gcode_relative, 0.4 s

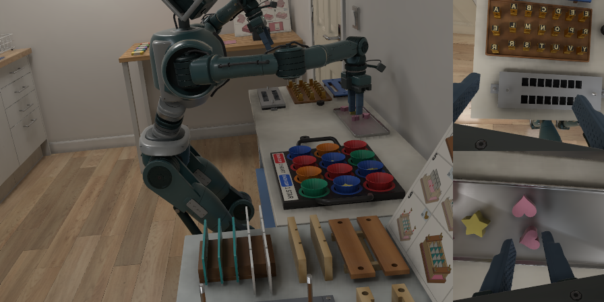R 571 -145 900, -1 1 -100, 31 -95 -1, 32. L 336 299 1069, 37 -7 -93, -16 -99 1, 110. Base. Camera 174 -1753 1403, -3 94 -35, 100 -1 -10

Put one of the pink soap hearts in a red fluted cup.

T1 G91 G1 X-0.2 Y-1.0 Z-18.1 A0.0 B-0.3 C0.1 S26.1
